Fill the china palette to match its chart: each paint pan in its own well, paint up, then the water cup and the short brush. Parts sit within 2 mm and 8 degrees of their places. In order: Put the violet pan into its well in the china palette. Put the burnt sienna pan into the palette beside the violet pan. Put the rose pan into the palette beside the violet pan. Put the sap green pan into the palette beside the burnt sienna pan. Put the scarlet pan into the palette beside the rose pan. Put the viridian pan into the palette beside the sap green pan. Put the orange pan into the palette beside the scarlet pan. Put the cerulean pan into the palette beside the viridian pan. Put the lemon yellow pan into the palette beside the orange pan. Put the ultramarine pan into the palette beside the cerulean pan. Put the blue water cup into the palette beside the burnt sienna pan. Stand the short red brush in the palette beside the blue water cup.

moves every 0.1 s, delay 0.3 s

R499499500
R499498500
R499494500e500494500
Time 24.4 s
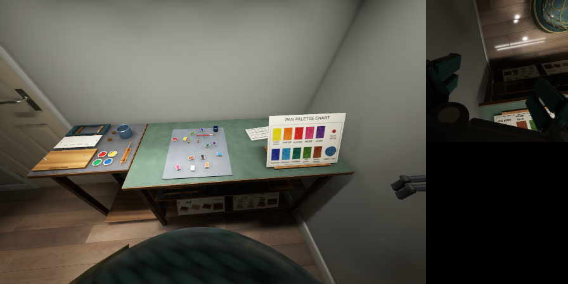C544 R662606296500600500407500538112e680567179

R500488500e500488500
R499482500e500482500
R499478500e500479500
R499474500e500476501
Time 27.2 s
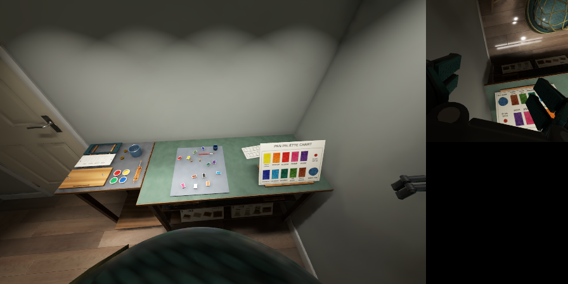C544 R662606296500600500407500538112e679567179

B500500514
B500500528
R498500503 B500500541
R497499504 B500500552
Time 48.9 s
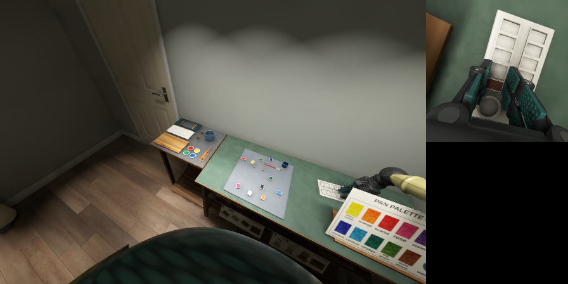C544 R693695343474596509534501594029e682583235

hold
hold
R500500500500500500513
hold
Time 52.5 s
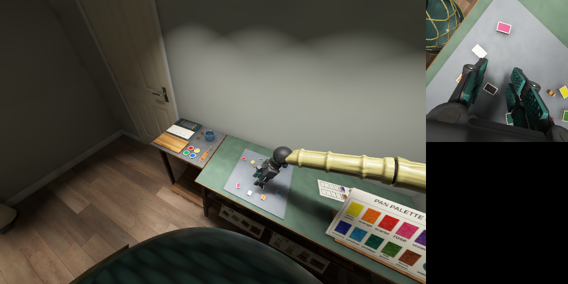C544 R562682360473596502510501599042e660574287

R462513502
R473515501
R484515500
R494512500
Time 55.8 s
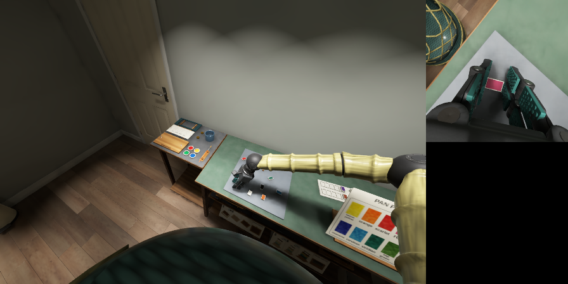C544 R539694361473596502508500600029e645582304

R541476499500501501500
R551483499
R555489499500502500500e529496463
R556494499500503499500
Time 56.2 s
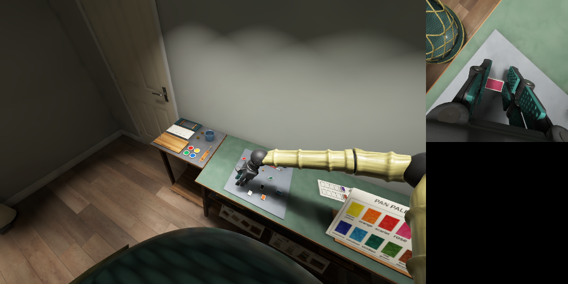C544 R550683361472596503509500600029e653575296

R556497499500503499500
R555498499499503500500
R556499499500503500500
R557500500500504500500
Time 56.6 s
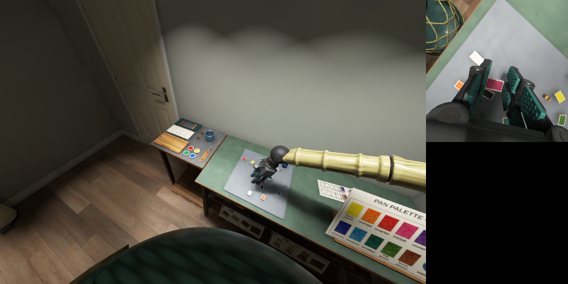C544 R571680361472596504512500599029e665573280

R557500499500504499500
R556500499500503499500e513503471
R556500499500503499500
R556500499500504500500
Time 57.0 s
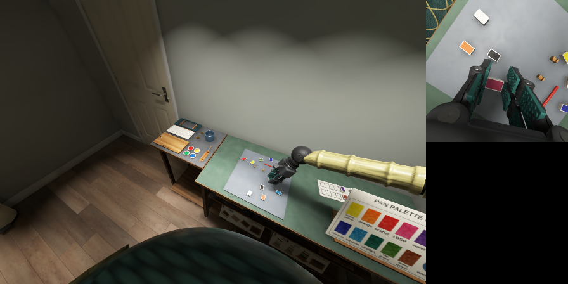C544 R595680360472596505517500598029e672573266

R557499500500504500500
R556500499500504499500
R555500499500503499500
R555500499500503499500
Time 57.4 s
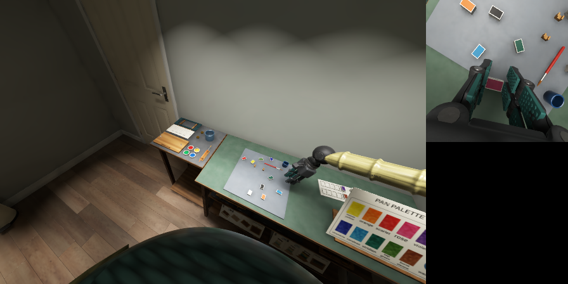C544 R620678360472596506522500597029e677573254

R555500499500504499500
R557500499500504499500
R556501499500503500500
R556503499500503500500
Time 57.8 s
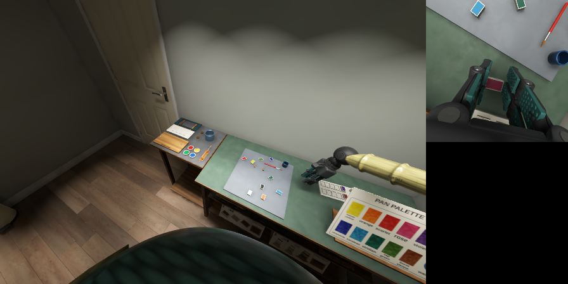C544 R644678359473596507527500596029e679573246

R555505500500503499500
R552508500500502499500
R548512499500502499500
R539516499
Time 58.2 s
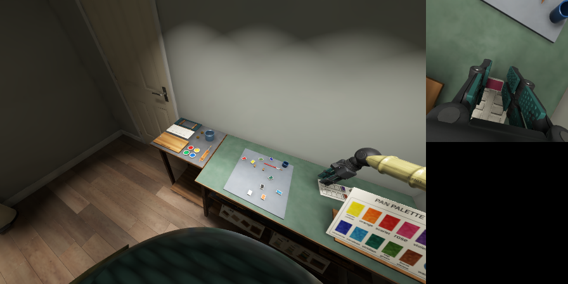C544 R669679358473596508532501595029e680576244

R527519500
R515518500
R505514500
R501507500
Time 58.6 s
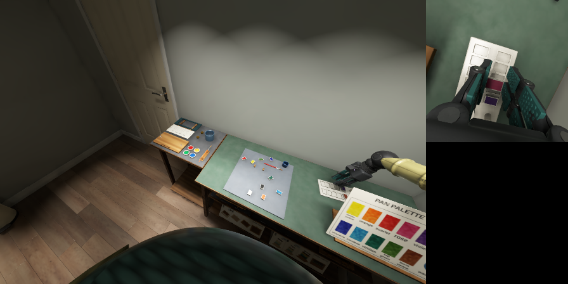C544 R689686358473596509534501594029e679580247

R499502500
hold
hold
hold
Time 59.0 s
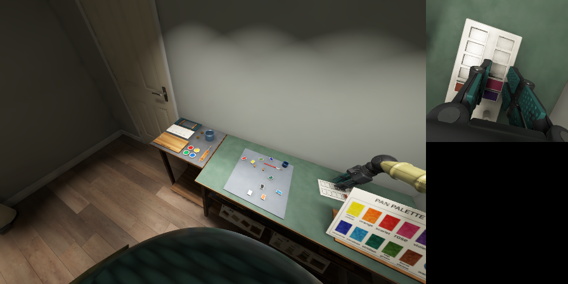C544 R691690358474596509534501594029e678583248

R499500500500501500500
R499502500
R500504500
R500504501
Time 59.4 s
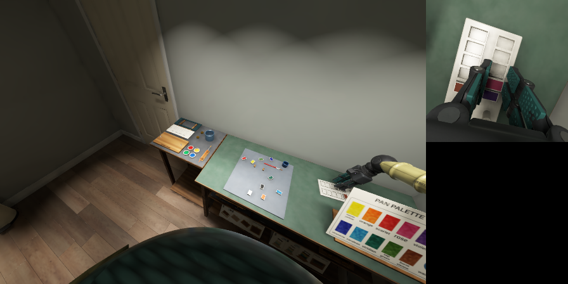C544 R691691358474596509534501594029e678583248

R499504500500501500500
R499503500
R500503500
R499502500
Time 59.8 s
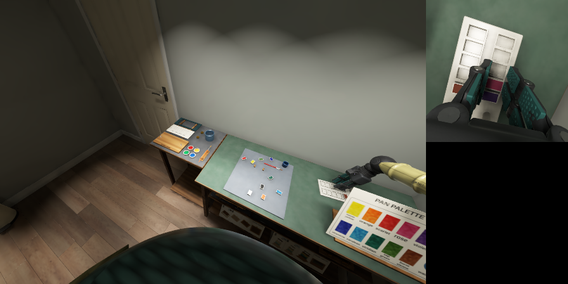C544 R691693358474596509535501594029e678584249

R499502500
R500502500
hold
hold
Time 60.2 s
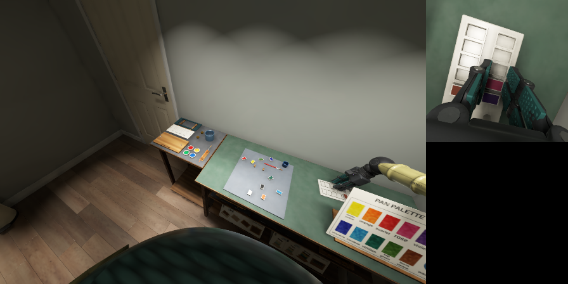C544 R691694358474596509536501593029e678584249

R499500500
hold
hold
hold
R499499500
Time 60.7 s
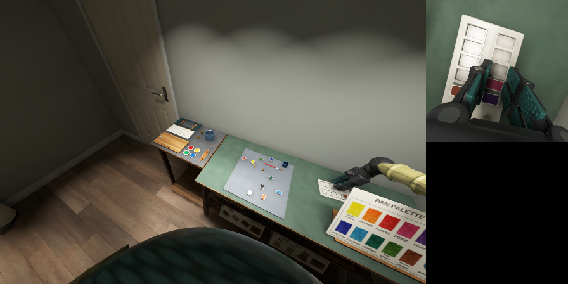C544 R691694358474596509536501593029e678584249

hold
hold
hold
R499499500500500500513
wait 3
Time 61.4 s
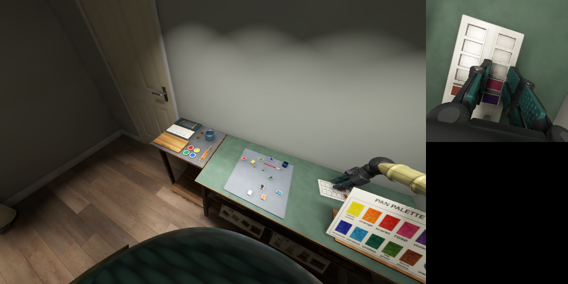C544 R691694358474596509536501593031e678584249

R500498500
R500495501
R498489502
R492480504
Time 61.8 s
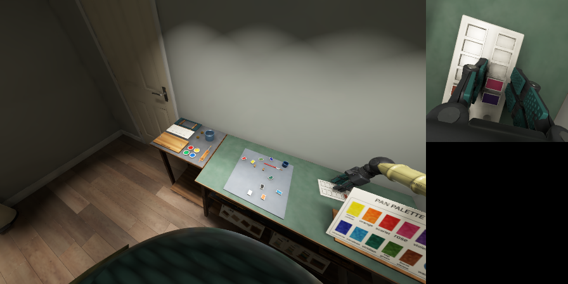C544 R691694358474596509536501593042e678584249

R484475508500502500500
R472477515500505500500
R461481521500508500500
R455487524500511500500
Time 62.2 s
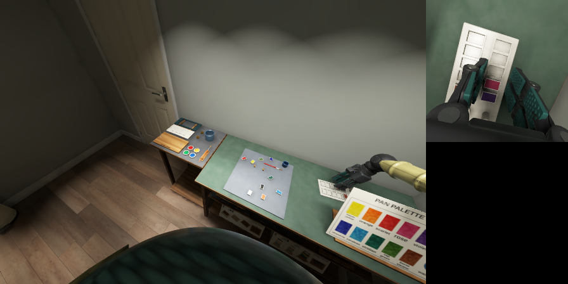C544 R688687360474596510537501593042e678580248

R453491525500514500500
R453494526500516500500
R454496525500517500500
R453498526500518501500
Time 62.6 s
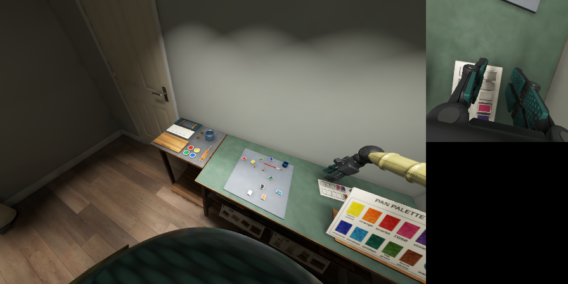C544 R670681370476596514551500586042e677575253

R454499525500519501500
R453499525500519500500
R453498526500519500500
R453499526500519500500
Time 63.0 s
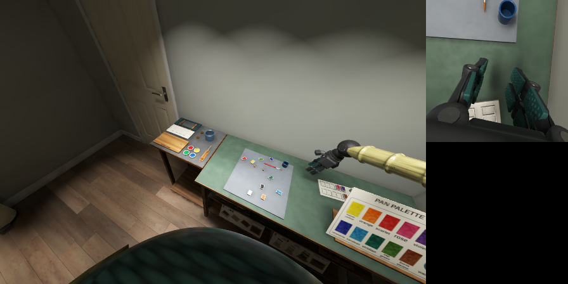C544 R651680381480596520572501569042e674571263

R453500526500519500500
R453499526500519500500e479491534
R454500524500518500500
R453501525500518500500
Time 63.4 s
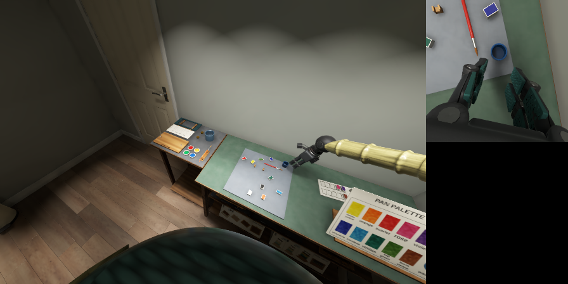C544 R630680393487596524589500546042e666566277

R454502525500518500500
R454504525500517500500
R455506524500515500500
R459509522500511500500
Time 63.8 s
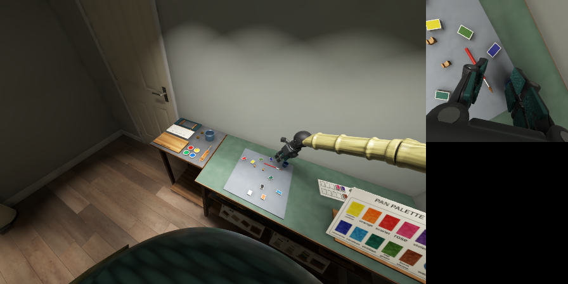C544 R610680403494596527598500520042e654563294

R465511519501508500500
R474514514501505500500
R483516509
R492513504500501500500
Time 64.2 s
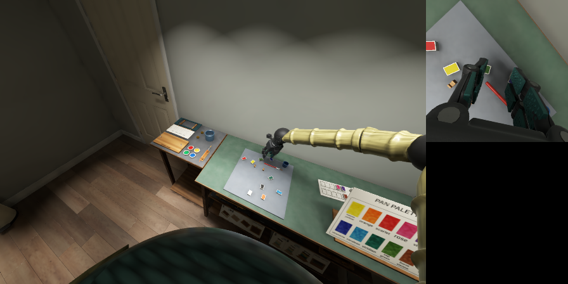C544 R593684413499596527600500502042e641564308

R497508501
hold
R500501499
R500500500
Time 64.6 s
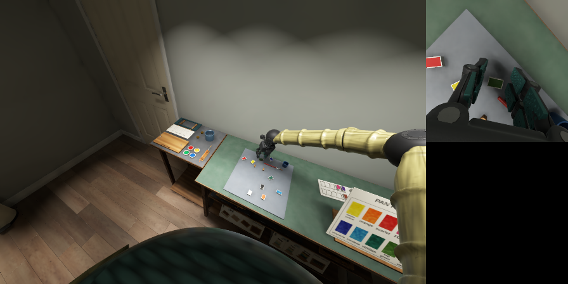C544 R588690416500596527600500500042e636567312

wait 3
R500500499
hold
hold
R500500500
R501501500500499500500
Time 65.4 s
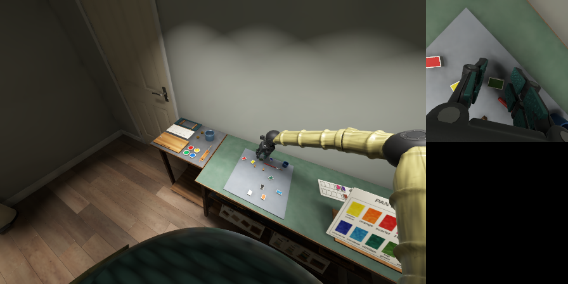C544 R589690416500596528600500500042e636568312

R502503499500497500500
R502505499500497500500
R501506499500497500500
R501507500
R500507500500499500500
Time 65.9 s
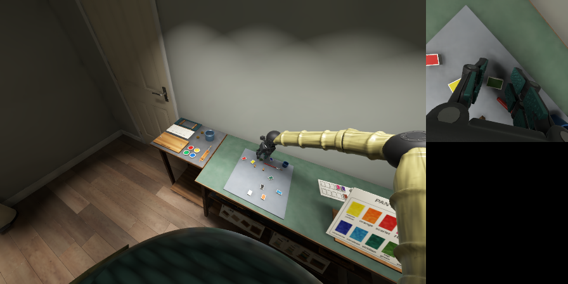C544 R589691415499596527600500503042e637569312

R500505500
R500504499
hold
hold
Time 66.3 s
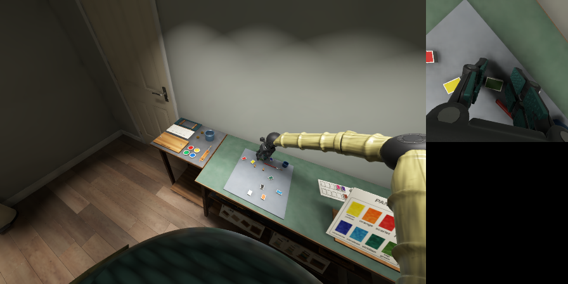C544 R590694415498596527600500505042e637571312

hold
R500500500500500500482
hold
hold
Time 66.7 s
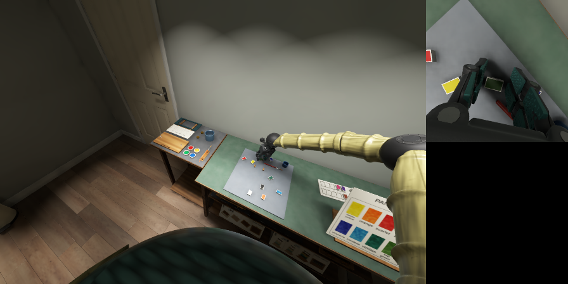C544 R590695415498596527600500505042e637571312

hold
R499496500
R499491500500500500494
R503483498500499500500
R509474494
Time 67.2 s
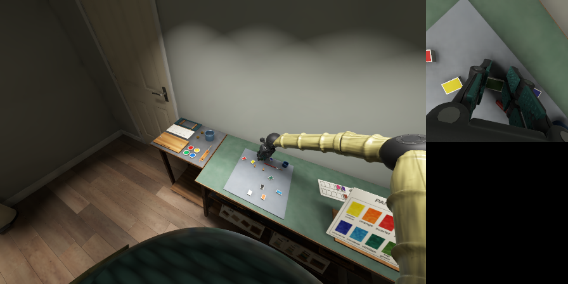C544 R590695415498596527600500505029e637571312

R519471487500497500500
R530475478500494500500
R538482473500491501500
R543487470500488501500
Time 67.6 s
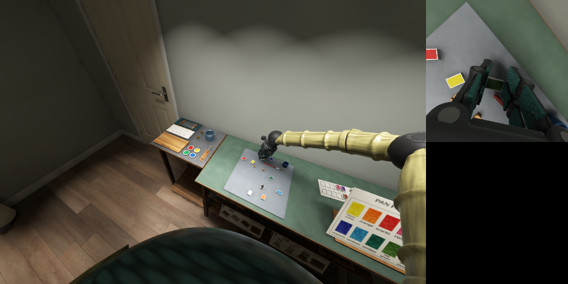C544 R592686413498596528600500506029e642564307

R544492469500486500500
R543496469500484500500
R543498469499482500500
R543499470499482500500
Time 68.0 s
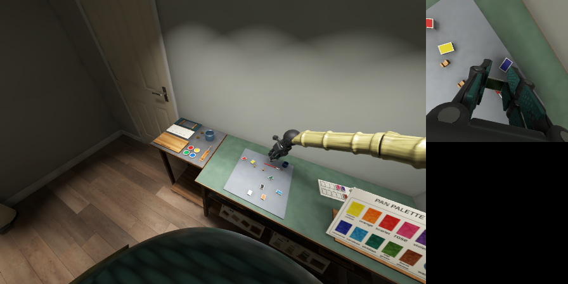C544 R609679401493596528598501521029e657561290

R544499470500482500500
R545500468500482499500
R544500468500482499500
R543500469500482500500
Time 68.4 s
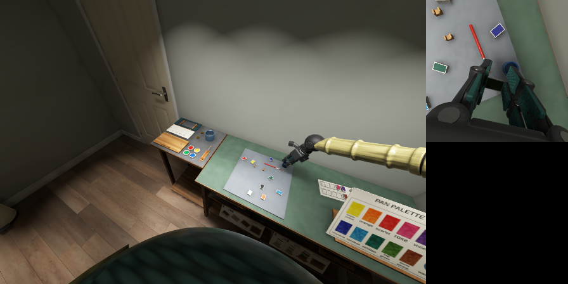C544 R628678388487596524589501546029e669564272

R543500470500482500500
R543500469500482500500
R543501469500482500500
R544502468500482499500
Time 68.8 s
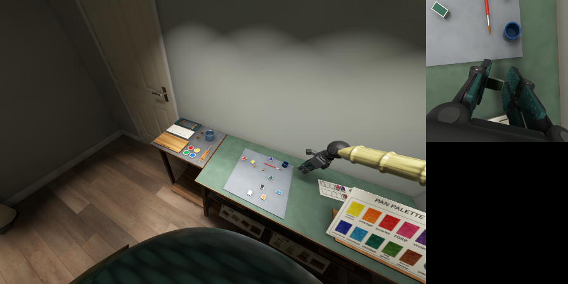C544 R647678374481596520573500568029e676568255

R543503469500483499500
R542506469499484499500
R540510471499487500500
R537513474500490500500
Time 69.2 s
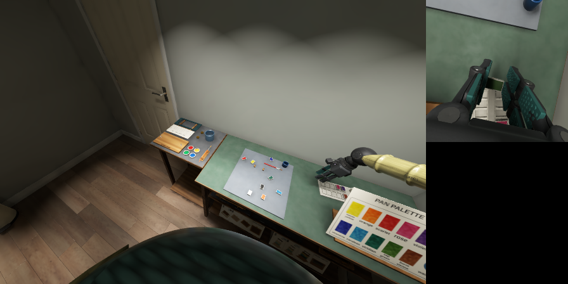C544 R668679359476596514550500587029e680572242

R529516480500493499500
R519519486
R510517493500499499500
R503512497
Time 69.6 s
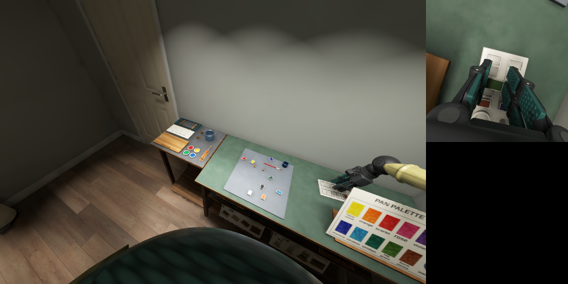C544 R683684348474596510537500593029e682575236

R500506499
R499502500500500500500
hold
hold
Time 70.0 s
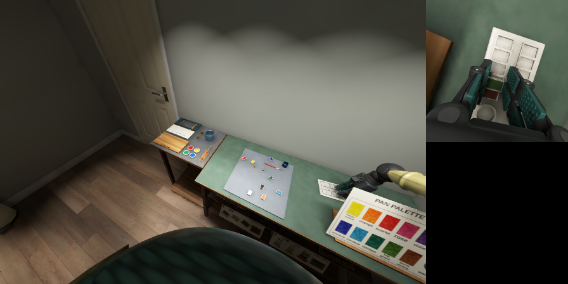C544 R687691345474596509535500594029e682578236

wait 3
R499499501
hold
R499499500
hold
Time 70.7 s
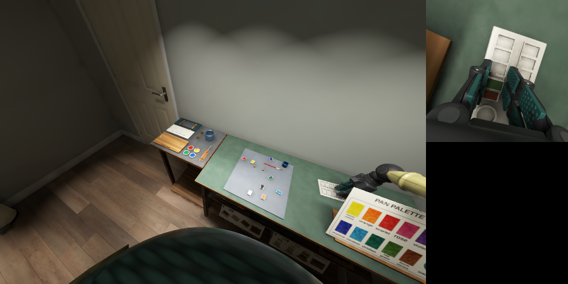C544 R687691345474596509535500594029e681578236

hold
R499500500
R499502500
R499503500
R499504499
R499504499
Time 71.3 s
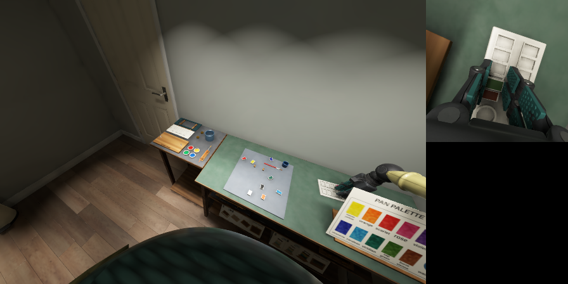C544 R687691345474596509535500594029e681578236

R499504500
R499503500
R499503500
R499502500
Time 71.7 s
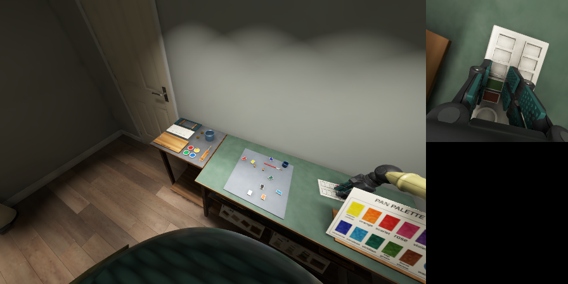C544 R687693345474596509535500594029e681579237

R499502500
hold
hold
R499500500500500500513
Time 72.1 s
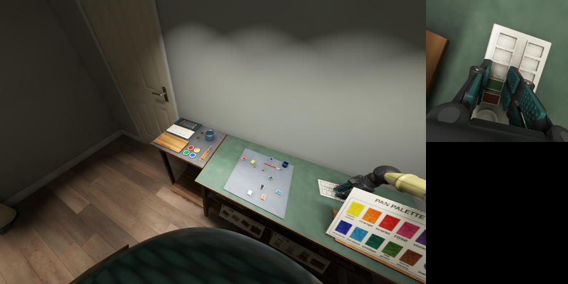C544 R687694345474596509535500594029e681579237

hold
hold
hold
R499496500
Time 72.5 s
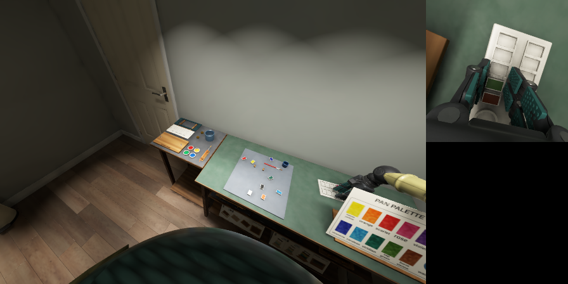C544 R687695345474596509535500594042e681580237

R500490500
R496483502
R488476506
R477474512500501500500
